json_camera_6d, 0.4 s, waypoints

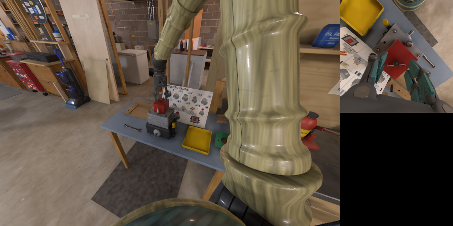R -59 -106 754, 0 79 62, -100 5 -7, 54. Base. Head -32 38. Camera 681, 0 -79 -62
{"arm": {"position": [-0.059, -0.106, 0.754], "rotation": [0.085, 0.615, -0.784, -0.996, 0.050, -0.068], "gripper": 0.054}, "base": [0.000, 0.000, 0.000], "head": [-0.560, 0.663]}

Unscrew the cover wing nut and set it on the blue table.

{"arm": {"position": [-0.059, -0.106, 0.754], "rotation": [-0.754, 0.405, -0.517, -0.657, -0.468, 0.591], "gripper": 0.032}, "base": [0.000, 0.000, 0.000], "head": [-0.557, 0.662]}
